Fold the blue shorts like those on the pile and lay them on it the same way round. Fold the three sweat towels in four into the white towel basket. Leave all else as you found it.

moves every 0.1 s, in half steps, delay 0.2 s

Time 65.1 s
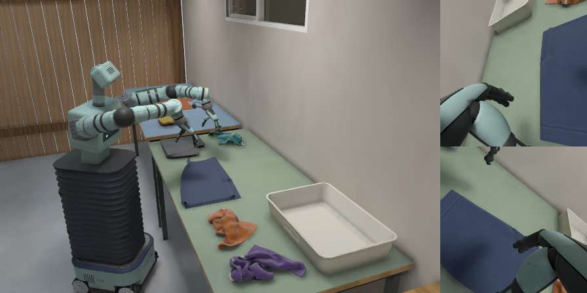C522 R450677693474597500597526497080t513489603i518588605m504590605e389622638 L480677746477597512414474543081t513510603i518411604m504410606e421636806

R478524554535512514500e510526502
R473526573546518521500e512534503
R466522590556526527500e513546501
R461516603565534537500e514558502
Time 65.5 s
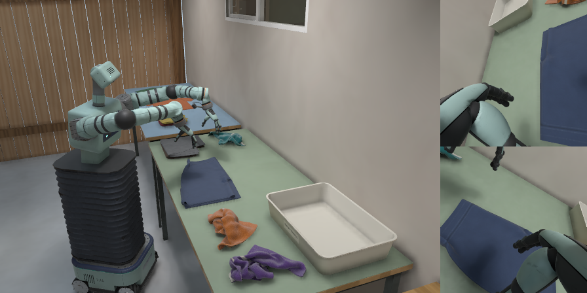C522 R447681702468593518594533496080t513489603i518588605m504590605e390625638 L480677746477597512414474543081t513510603i518411604m504410606e421636806

R458506610575544550500e516566504
R461490612580552563500e511576500
R468470606585558578500e508584501
R484456593589564594500e503590503
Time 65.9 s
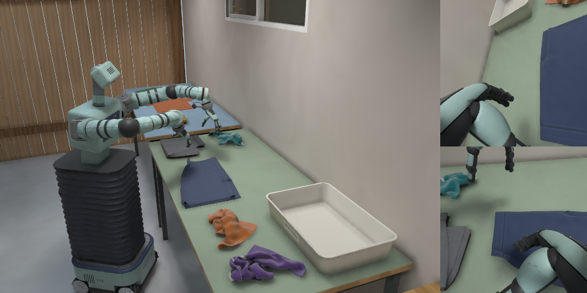C522 R438684726456561566579561496080t513489603i518588605m504590605e393636639 L480677746477597512414474543081t513510603i518411604m504410606e421636806

R506446571590570612500e498596506
R528448544590572629500e491600505
R552462517588570644500e486600507
R569482489587568652500e483590510
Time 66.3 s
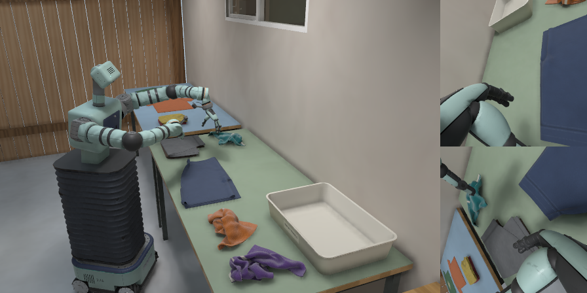C522 R436673748485480597522595523080t513489603i518588605m504590605e394654639 L481676746477597512414474543081t513510603i518411604m504410606e421635806

R577506471583564652500
R572526460578560648500
R560538459573556640500
R544542462567556628500e502508512
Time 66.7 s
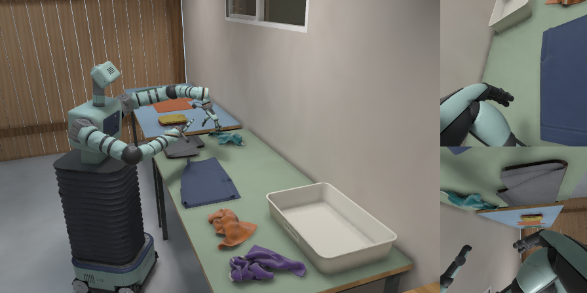C522 R454668746573462557460544580080t513489603i518588605m504590605e391671641 L480676746477597512414474543081t513510603i518411604m504410606e421635806

R528542464560556619500e511486511
R512538464553558608500e513474510
R496534466546560599500e515468510
R485530468540560587500e515466510
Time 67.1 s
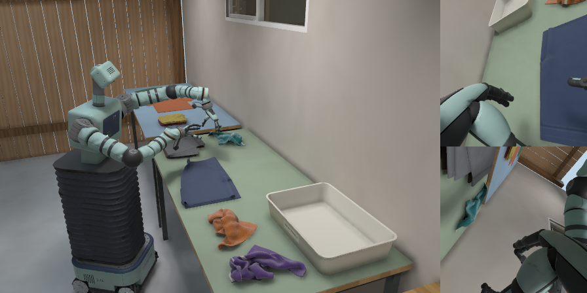C522 R466680737592536517495468595080t513489603i518588605m504590605e391674643 L480677746477597512414474543081t513510603i518411604m504410606e421636806

R475524471534560576500e513466510
R469518470529562566500e513466510
R464514470522560557500e511470509
R464510470517554548500e510472508
